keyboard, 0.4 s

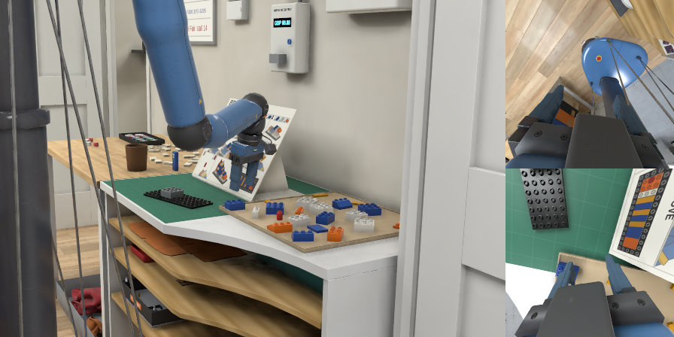R -25 384 1725, -13 98 14, 60 -3 80, 58. L -573 351 1534, -2 100 -8, 90 -2 -43, 94. Base. Camera 451, 0 19 98, 100 -1 0

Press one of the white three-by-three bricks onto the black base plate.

R> d109 f1 s18 k4 q4 l5
